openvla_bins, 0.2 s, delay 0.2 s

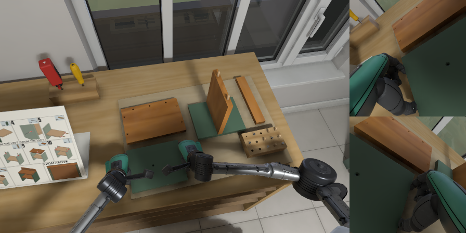R 30 158 891, -8 52 85, -21 -84 49, 45, tips 9 6 124, 12 88 125, 6 44 75, -10 40 66, -21 39 59. L -167 197 866, 7 49 87, 26 83 -49, 43, tips 9 -7 124, 12 -88 125, 6 -44 74, -10 -40 67, -21 -39 59. Base. Camera 880, 1 -50 -87

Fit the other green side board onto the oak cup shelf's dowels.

128 127 125 128 128 128 114 129 128 128 129 128 128 128 128 128 128 128 128 128 128 128 128 127 126 128 128 128 116 129 128 128 129 128 128 128 128 128 128 128 128 128 128 128 128 128 128
